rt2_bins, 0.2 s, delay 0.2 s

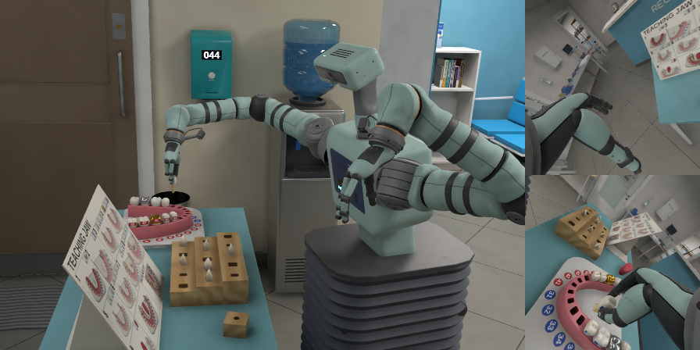R 524 -394 148, -1 0 -100, 48 88 0, 10, tips 13 23 104, 13 53 105, 5 38 53. L 318 447 361, 0 -1 -100, -86 -50 0, 81, tips 13 10 103, 18 -89 104, 3 -90 105. Base. Camera 770 1309 736, -29 -90 -32, -96 29 3

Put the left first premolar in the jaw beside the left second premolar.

0 128 128 120 128 128 127 255 128 128 128 128 128 128 128 128 128 128 128 128 128 128 128 0 128 128 128 128 128 128 128 128 128 128 128 128
